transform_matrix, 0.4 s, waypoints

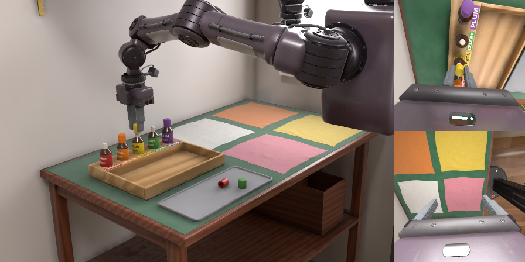R 420 -211 262, 0 0 -100, -100 -1 0, 110. L 656 227 119, 0 0 -100, -100 -1 0, 21. Base. Camera -446 1172 598, 64 -70 -33, -74 -67 -3
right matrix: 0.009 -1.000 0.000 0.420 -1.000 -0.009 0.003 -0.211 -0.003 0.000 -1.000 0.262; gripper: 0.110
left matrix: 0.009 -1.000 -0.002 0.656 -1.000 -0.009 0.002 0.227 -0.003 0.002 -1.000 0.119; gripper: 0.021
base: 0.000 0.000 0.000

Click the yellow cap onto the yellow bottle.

left matrix: 0.008 -1.000 -0.002 0.655 -1.000 -0.008 0.002 0.227 -0.002 0.002 -1.000 0.112; gripper: 0.012
